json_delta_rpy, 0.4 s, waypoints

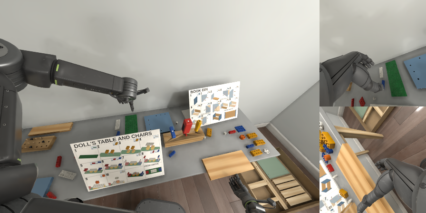R 343 -401 772, 95 32 0, 11 -33 -94, 81, tips 12 -21 97, 17 99 99, 3 99 100, -10 99 97, -24 94 81. L 528 217 1094, 1 0 -100, -76 -65 0, 57, tips 13 -4 105, 18 -74 105, 3 -75 105, -11 -75 102, -24 -76 91. Base. Camera 132 9 1531, 68 8 -73, 12 -99 0

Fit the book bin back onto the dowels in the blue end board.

{"right": {"position": {"x": 31.8, "y": 11.4, "z": -0.2}, "rotation": {"roll": 0.0, "pitch": 0.1, "yaw": 0.0}, "thumb": {"thumb_x": 0.1, "thumb_y": 8.9, "thumb_z": 4.6}, "index": {"index_x": 0.6, "index_y": -18.9, "index_z": 6.6}, "middle": {"middle_x": 0.0, "middle_y": -18.5, "middle_z": 4.8}, "ring": {"ring_x": -1.0, "ring_y": -16.9, "ring_z": 5.7}, "little": {"little_x": 1.0, "little_y": -13.6, "little_z": 8.6}}, "left": {"position": {"x": -0.2, "y": -0.1, "z": 0.1}, "thumb": {"thumb_x": 0.5, "thumb_y": -0.2, "thumb_z": -0.1}, "index": {"index_x": 0.0, "index_y": -0.7, "index_z": 0.0}, "middle": {"middle_x": 0.0, "middle_y": -0.1, "middle_z": 0.0}, "ring": {"ring_x": 0.0, "ring_y": -0.1, "ring_z": 0.0}, "little": {"little_x": 0.0, "little_y": -0.5, "little_z": -0.2}}}
